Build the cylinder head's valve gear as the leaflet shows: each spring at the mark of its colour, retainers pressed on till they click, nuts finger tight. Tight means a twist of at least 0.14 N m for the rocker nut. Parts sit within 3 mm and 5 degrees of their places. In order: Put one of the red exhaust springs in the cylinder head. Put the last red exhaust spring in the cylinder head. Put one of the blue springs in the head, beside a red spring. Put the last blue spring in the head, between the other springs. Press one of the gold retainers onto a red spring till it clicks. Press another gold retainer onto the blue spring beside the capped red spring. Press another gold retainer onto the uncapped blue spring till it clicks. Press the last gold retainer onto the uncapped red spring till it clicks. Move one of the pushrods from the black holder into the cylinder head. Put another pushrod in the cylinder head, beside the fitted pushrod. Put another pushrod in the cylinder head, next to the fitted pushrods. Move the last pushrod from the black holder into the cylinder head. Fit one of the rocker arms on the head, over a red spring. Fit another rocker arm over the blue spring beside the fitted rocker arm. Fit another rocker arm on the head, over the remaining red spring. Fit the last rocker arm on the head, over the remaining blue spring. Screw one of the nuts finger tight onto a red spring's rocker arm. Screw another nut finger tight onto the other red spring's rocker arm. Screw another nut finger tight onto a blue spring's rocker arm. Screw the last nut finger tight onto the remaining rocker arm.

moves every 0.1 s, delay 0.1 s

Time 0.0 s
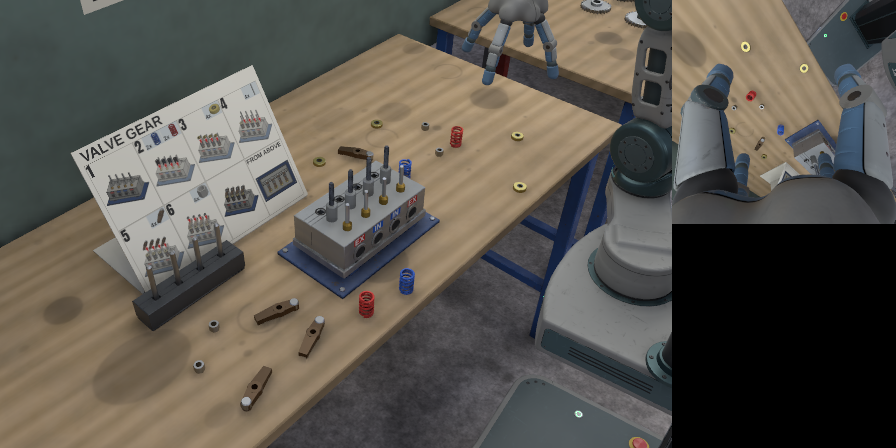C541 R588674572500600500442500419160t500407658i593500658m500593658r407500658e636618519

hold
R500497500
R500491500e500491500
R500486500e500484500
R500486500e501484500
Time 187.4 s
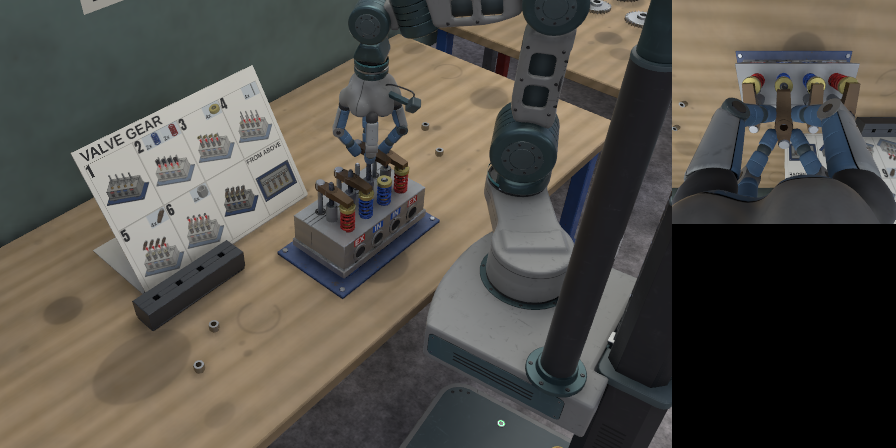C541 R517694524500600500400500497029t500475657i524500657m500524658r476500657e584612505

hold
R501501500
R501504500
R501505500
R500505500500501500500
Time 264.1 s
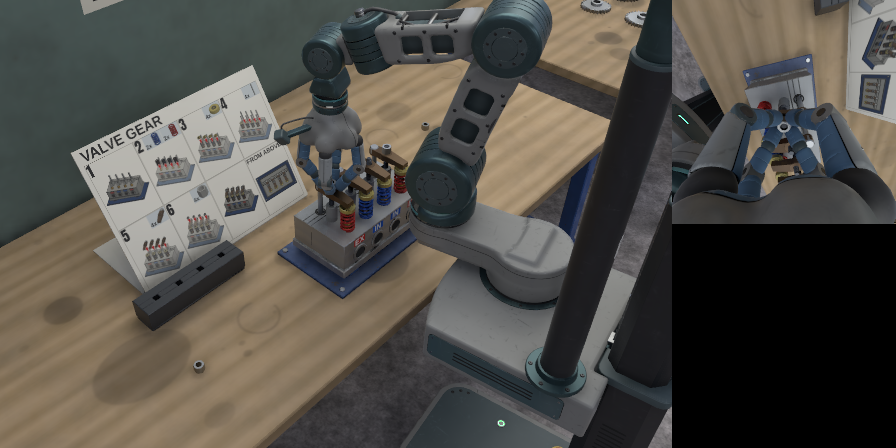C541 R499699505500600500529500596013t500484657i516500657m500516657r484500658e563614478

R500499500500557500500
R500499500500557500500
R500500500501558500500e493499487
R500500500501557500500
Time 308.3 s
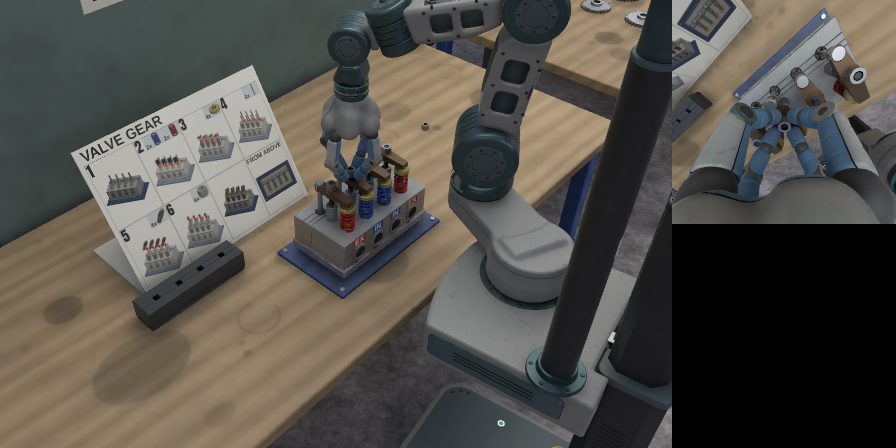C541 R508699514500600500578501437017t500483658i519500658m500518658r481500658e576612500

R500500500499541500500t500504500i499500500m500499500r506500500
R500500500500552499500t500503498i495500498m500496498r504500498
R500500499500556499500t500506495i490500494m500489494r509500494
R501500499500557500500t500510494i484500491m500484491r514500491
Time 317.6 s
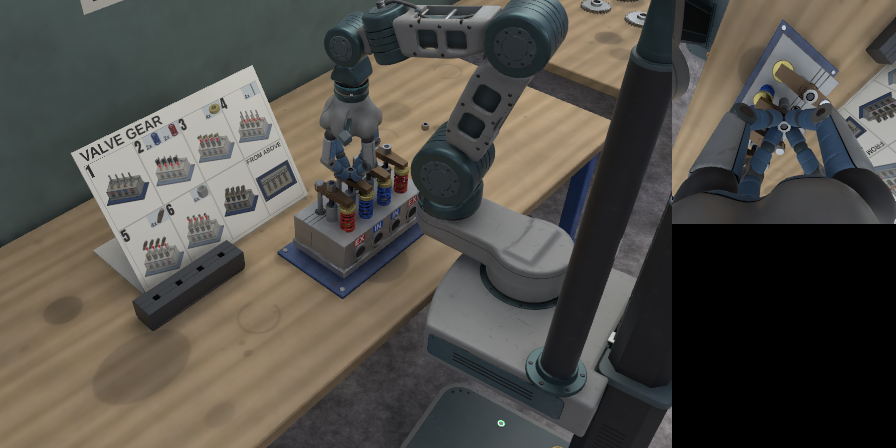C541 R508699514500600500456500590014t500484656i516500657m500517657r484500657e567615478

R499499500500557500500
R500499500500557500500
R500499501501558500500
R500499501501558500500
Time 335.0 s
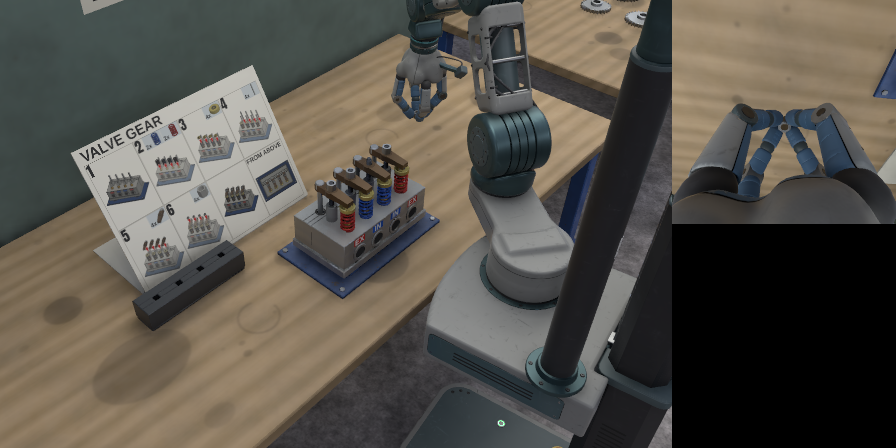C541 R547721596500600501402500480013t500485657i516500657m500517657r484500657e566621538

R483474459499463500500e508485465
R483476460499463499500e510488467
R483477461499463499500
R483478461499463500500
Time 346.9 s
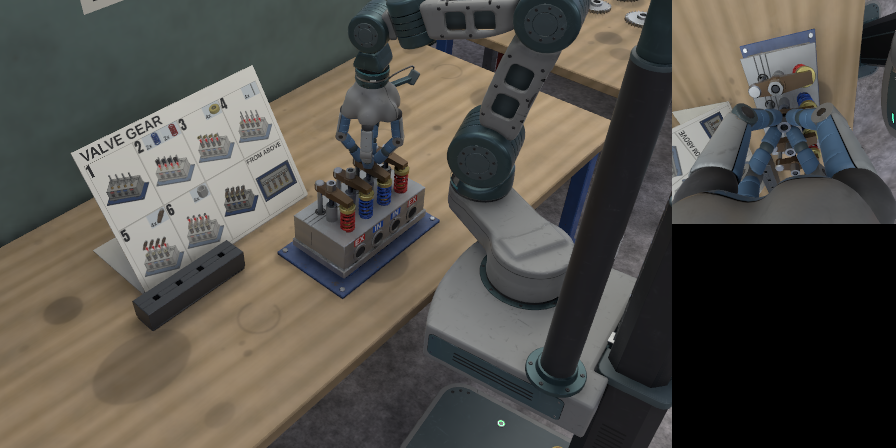C541 R517699524500600500473500404015t500484658i517500657m500518658r482500657e580614495

R499500500500557500500t500509495i486500493r514500493
R499499500500557500500
R499499501500557500500m500484492r513500494
R499499501500557500500
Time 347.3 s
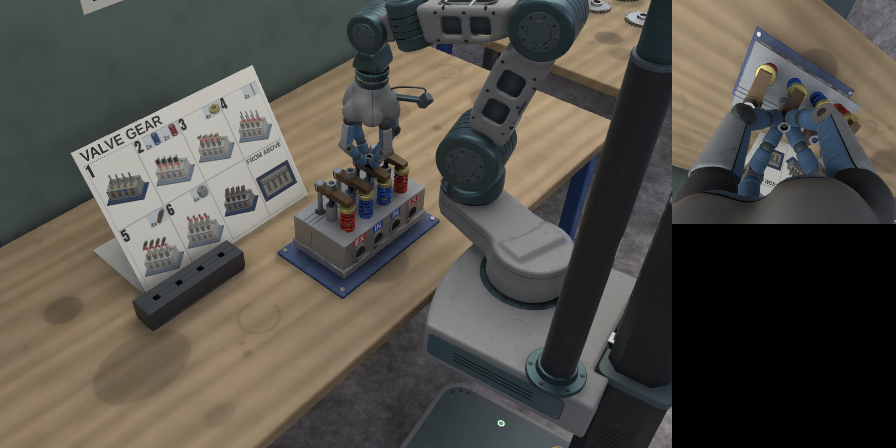C541 R517699524500600500410500457013t500484657i516500656m500516657r484500656e578615490

R499499501500557500500
R499499501500557500500
R500499501500558500500
R500499501500558500500
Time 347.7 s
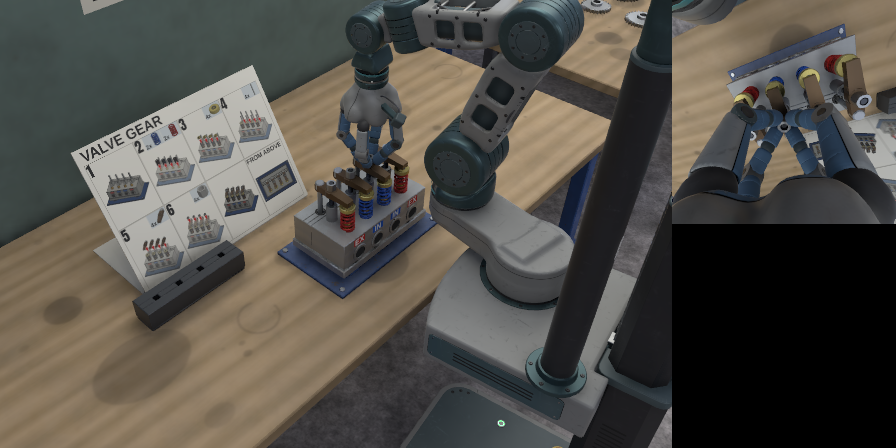C541 R517699523500600500409500541013t500484657i516500656m500516657r484500657e574615483

R500500501500557500500
R500500501500557500500
R500499501500557500500
R500499501500557500500
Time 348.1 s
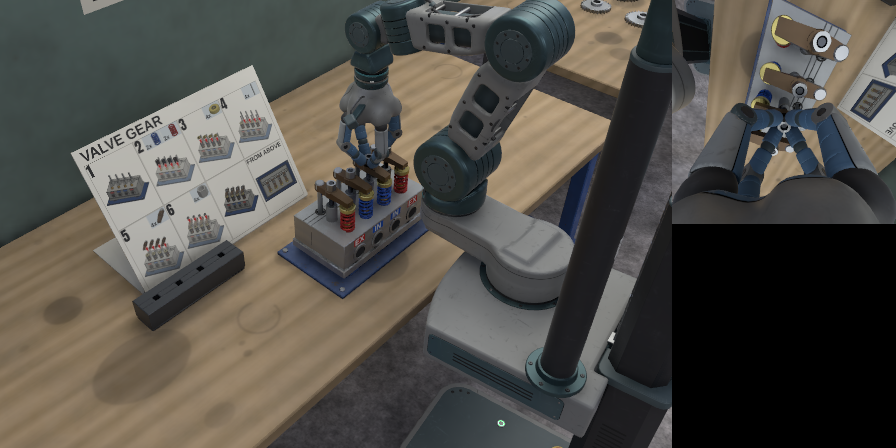C541 R517699523500600500472500596013t500484657i516500656m500516657r484500657e568616477

R500500501500557500500
R500499501500557500500
R500499501501557500500
R500500501501557500500
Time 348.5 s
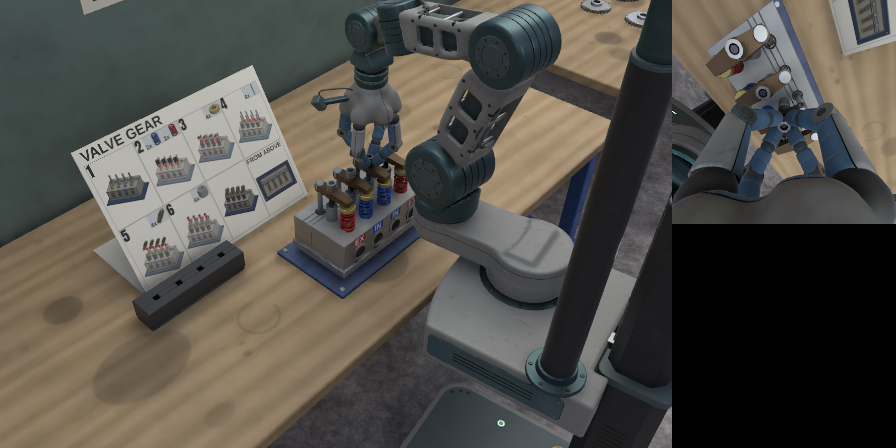C541 R517699523500600499555501584013t500484657i516500656m500516657r484500657e562615471

R500499501500557500500
R500499501500557500500
R500500500500557500500
R500499500501555500500
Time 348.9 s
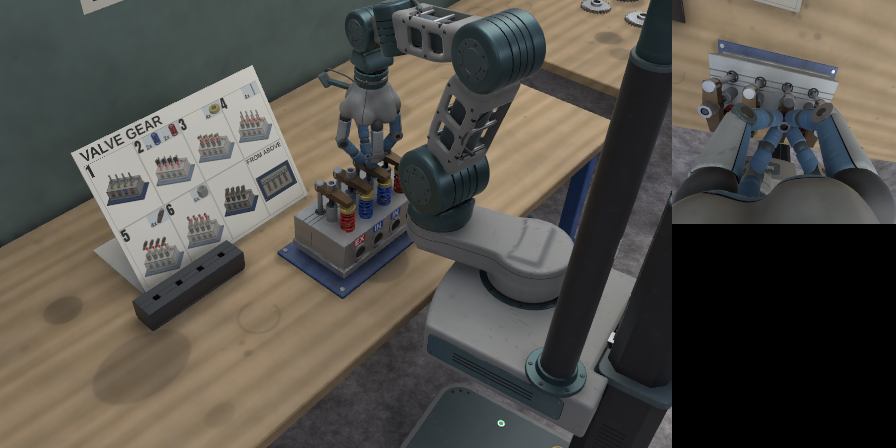C541 R517699524500600500600500502013t500484657i516500656m500516657r484500657e554614465

R500499500500547500500
R500500500500536500500
R500500500500520500500
R500499500500507500500
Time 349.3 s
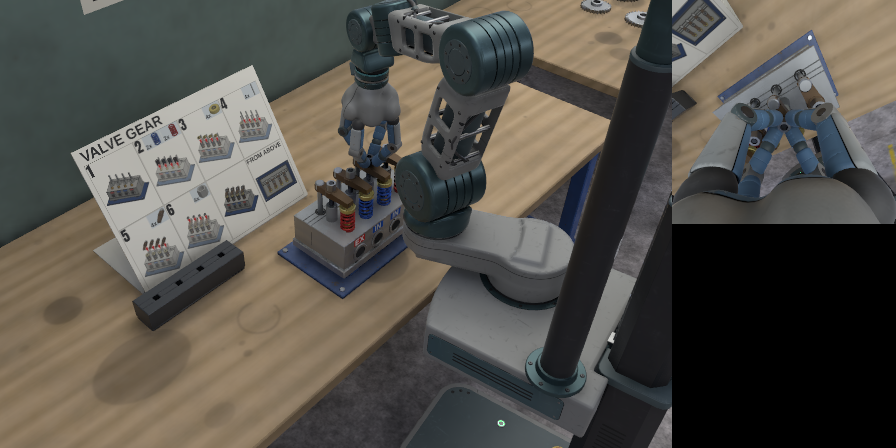C541 R517699524500600500582500443013t500484657i516500656m500516657r484500657e551614464

hold
hold
hold
hold
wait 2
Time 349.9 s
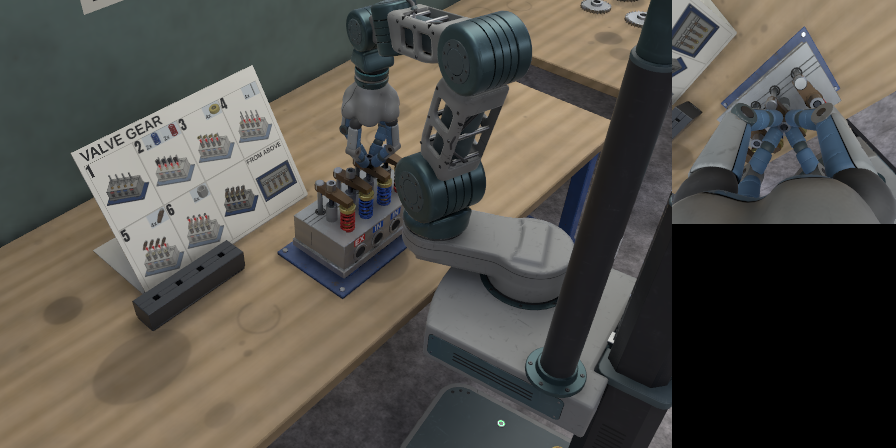C541 R517699524500600499580500441013t500484657i516500656m500516657r484500657e551614464

Rm501484492
Rm501484492
Rm501484492
Rm501484492r514500493
R500499500501498500500t500504498i493500497m501492496r507500497
R500499500501495500500t500499500i499500500m500500499r499500500
R500499500500488500500t500498500i502500500m500502500r498500500
R500499500500479500500t500496500i504500500m500504500r496500500
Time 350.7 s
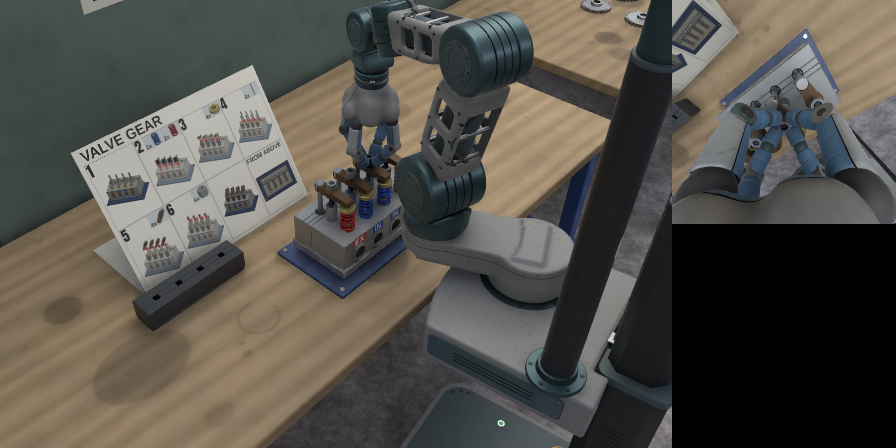C541 R517699524500600500584501445016t500483657i517500657m500518658r483500657e551614463

R500499500500466500500
R500500500500453500500e512502508
R500501500500446500500m500502500
R501500501500443500500t500499500i501500500r499500500
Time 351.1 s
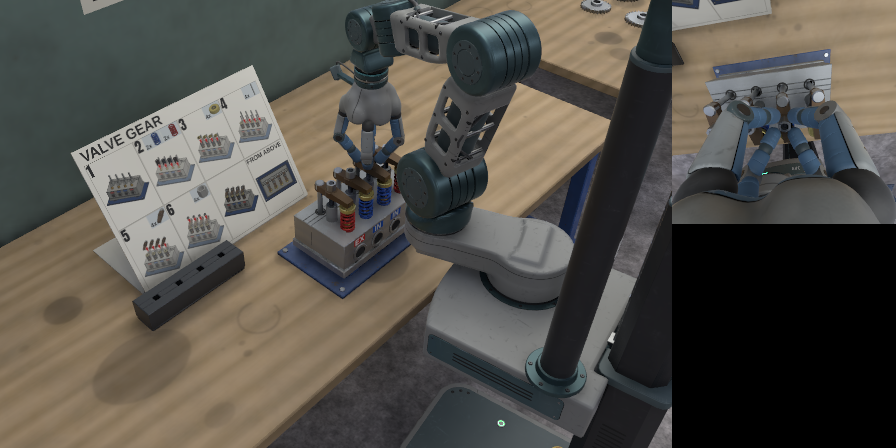C541 R517699524500600500600500500022t500480657i520500657m500521658r480500657e554614465

R501500500500443500500t500498500i501500500r499500500
R500500500500443500500i502500500
R500500500500443500500
R500500500500443500500
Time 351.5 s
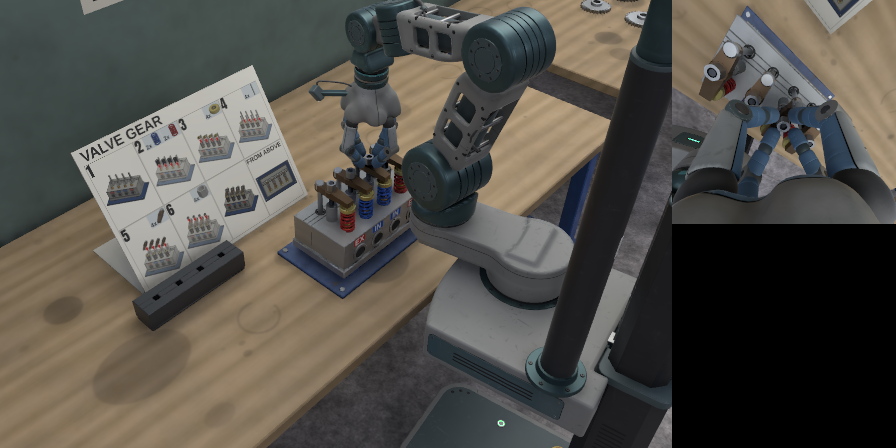C541 R517699524500600500556500583025t500478657i522500657m500522658r479500657e562615470

R500500500500443500500t500500501
R500500500500443500500r499500501
R500500500500444499500r499500500
R501499500500444499500e515500518
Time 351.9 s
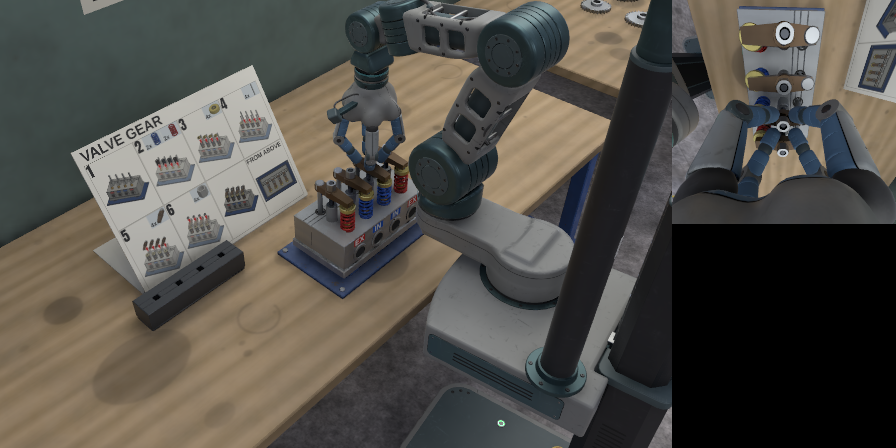C541 R517699524500600501474499597025t500478658i522500657m500522658r478500658e567616475

R500499501499443500500
R500500501499443500500
R500500500500443500500
R500500499500443500500
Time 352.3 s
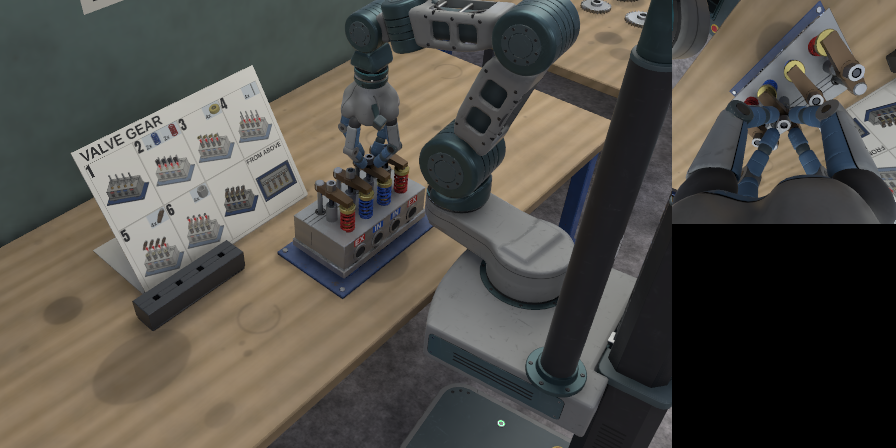C541 R517699524500600500415500553025t500478658i522500657m500522658r478500657e572615481

R500500500500443500500
R500500501500443500500
R500500500500443500500
R500500500500443500500
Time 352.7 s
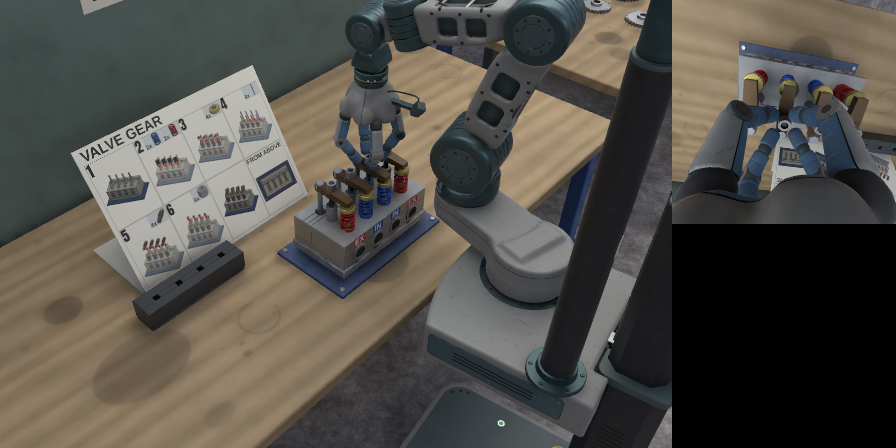C541 R517699524500600500405500470025t500478658i522500657m500522658r478500657e577615488

R500500500500444500500
R500500500500444500500
R500499500500443500500
R500500500500443500500
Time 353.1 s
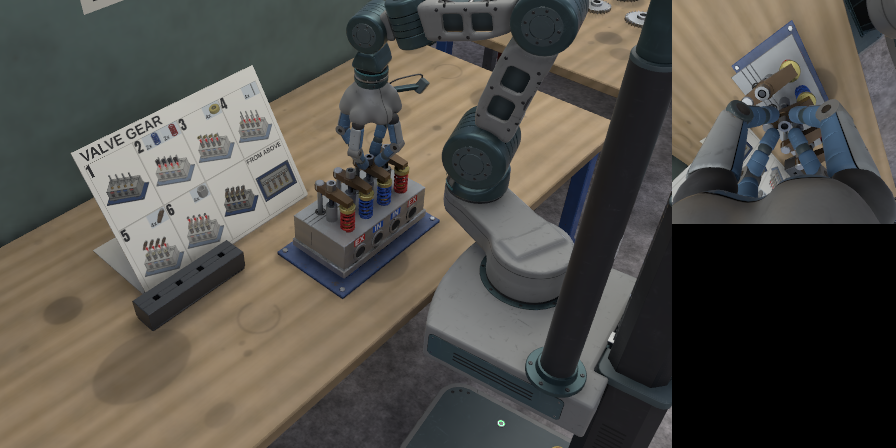C541 R517699524500600500460500408025t500478658i522500657m500522658r478500657e579614493

R500500500500443500500
R500500500500443500500
R500500500500448500500
R500500500500457500500
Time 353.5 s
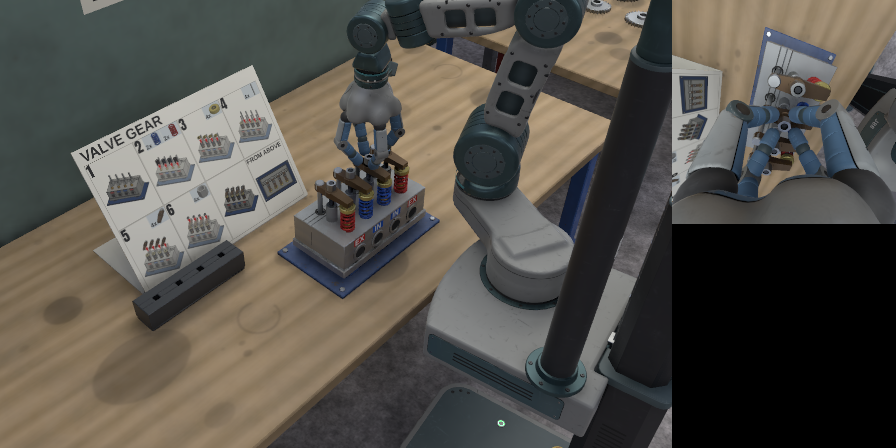C541 R517699524500600500543500410025t500478658i522500657m500522658r478500657e581613498

R500500500500472500500
R500500500500488500500
hold
hold
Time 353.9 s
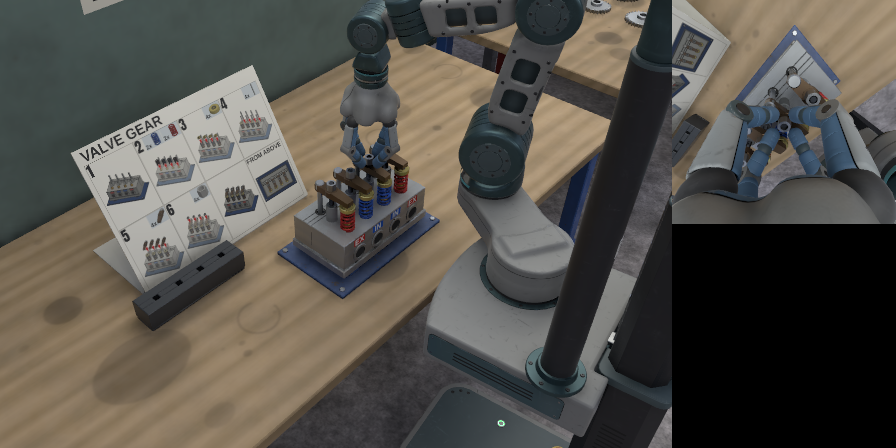C541 R517699524500600500571500430025t500478658i522500657m500522658r478500657e581613499

hold
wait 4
R500501500500503500500t500506500i496500501m500495500r504500501
R500501500500507500500r504500501
R500501500500517500500t500506500i496500500m500495500r505500500
